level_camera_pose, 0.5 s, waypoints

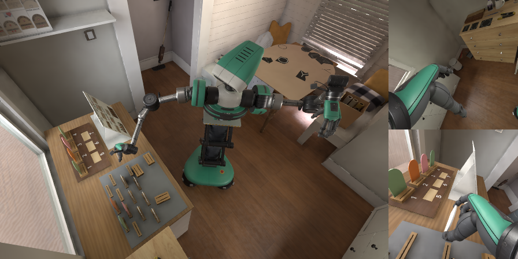R -452 1140 634, -35 92 -16, -52 -5 85, 49, tips 15 3 125, 15 90 126, 6 44 67, -10 41 59, -21 40 53. L 655 676 577, 0 100 0, 6 0 100, 96, tips 15 12 123, 21 -106 124, 4 -106 125, -13 -107 122, -28 -104 102. Base. Camera 1268, 5 79 61, 100 -6 0
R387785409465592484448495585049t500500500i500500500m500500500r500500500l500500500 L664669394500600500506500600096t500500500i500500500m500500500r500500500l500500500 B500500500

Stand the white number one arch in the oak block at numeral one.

R387785409465592484448495585035t500506501i499495501 B491443524
